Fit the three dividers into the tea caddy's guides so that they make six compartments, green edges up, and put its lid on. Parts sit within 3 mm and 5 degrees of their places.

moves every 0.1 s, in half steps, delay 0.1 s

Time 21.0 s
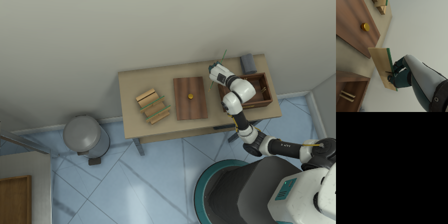C572 R564774386519565573403501525000t516542623i521557625m504556623r490540566l479539560e609798305

R466502479504460493500
R463502480504460493500
R463500482504462493500
R460498484503462495500
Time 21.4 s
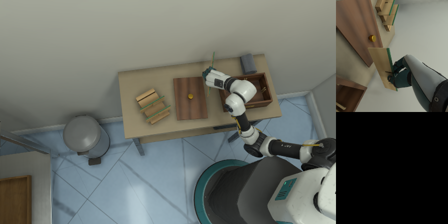C572 R557775382502563578400506498000t516542623i521557625m504556623r490540566l479539560e610798304

R460498486504460493500
R457494489502460492500
R457490493500460492500
R454482497495462493500
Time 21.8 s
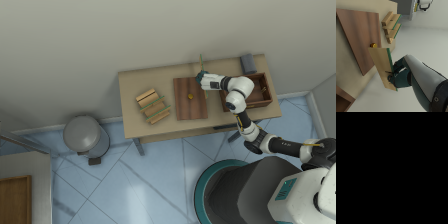C572 R548775379484561577405511472000t516542623i521557625m504556623r490540566l479539560e610797309

R455478499493462493500
R458468504492462490500
R466460507490462490500
R479452512488464489500
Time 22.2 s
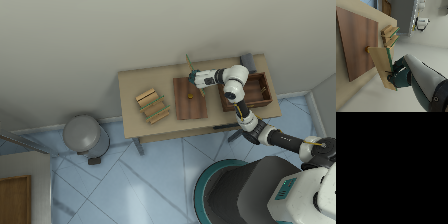C572 R538772379469565569416515448000t516542623i521557625m504556623r490540566l479539560e607790319

R493452515488464489500
R508454520488464489500
R522460521487464491500
R538474522491462496500
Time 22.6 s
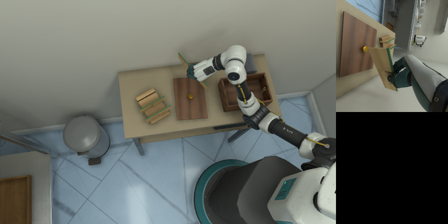C572 R535764382459573554433516427000t516542623i521557625m504556623r490540566l479539560e606777334

R553488519492460498500
R567502514493460503500
R574510507493462505500
R580516496493462505500
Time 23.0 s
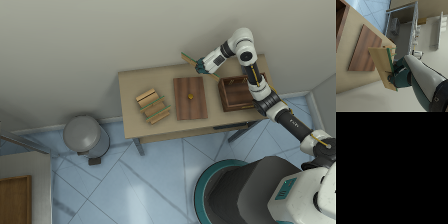C572 R544761386448577538455513412000t516542623i521557625m504556623r490540566l479539560e618770346

R586516487493460505500
R592518478491460502500
R599518474491460502500
R606518471493462503500
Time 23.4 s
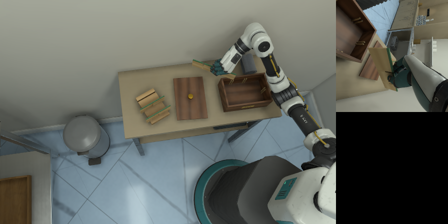C572 R561765384438576519480508402000t516542623i521557625m504556623r490540566l479539560e638768353

R608518471495464503500
R609516467498464502500
R608512463498464502500
R603510458496466501500
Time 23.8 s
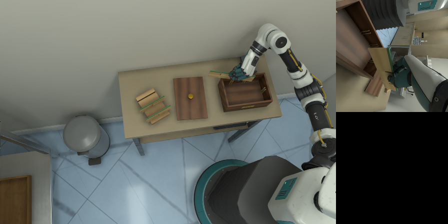C572 R582769378434575500505504400000t516542623i521557625m504556623r490540566l479539560e663762355

R589510457493470503500
R560520465496478501500
R533528478496486501500
R513524488
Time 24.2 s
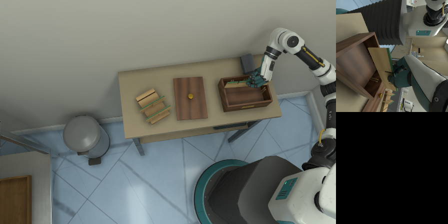C572 R600771370434574485524502403000t516542623i521557625m504556623r490540566l479539560e683748354

hold
hold
hold
hold
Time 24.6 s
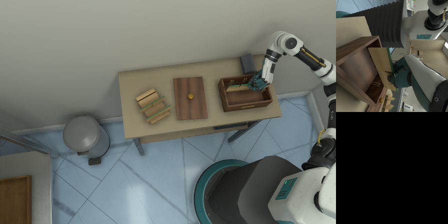C572 R601775369435574482527501404000t516542623i521557625m504556623r490540566l479539560e684747353

hold
hold
R500498498
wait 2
R500498498500498500500
R500502498500496500500
R500504500
R500506498
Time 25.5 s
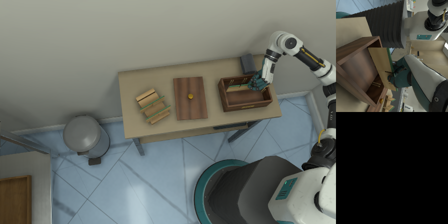C572 R601775369435574482528501404000t516542623i521557625m504556623r490540566l479539560e684748353

R500506498
R501508496
R501508496
R501508496
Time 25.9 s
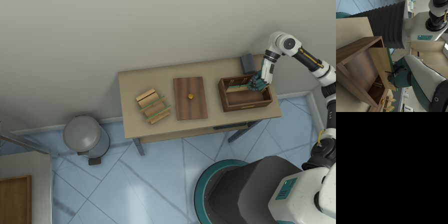C572 R601777369435574481529501404000t516542623i521557625m504556623r490540566l479539560e683749353

R500506498
R500506498
R500508498
R498508498
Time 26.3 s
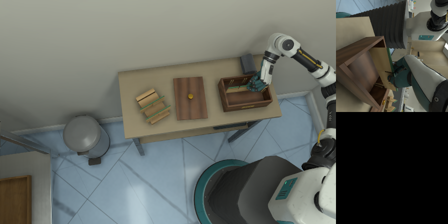C572 R601779369435574481529501404000t516542623i521557625m504556623r490540566l479539560e683750353

R498508498
R501508496
R501508496
R501506496
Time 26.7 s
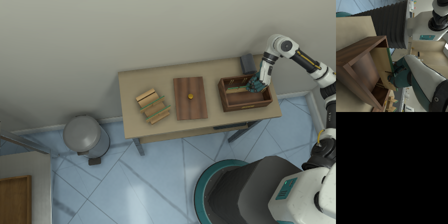C572 R601782369435574481529501404000t516542623i521557625m504556623r490540566l479539560e683751352

R500504498
R500502498
hold
hold
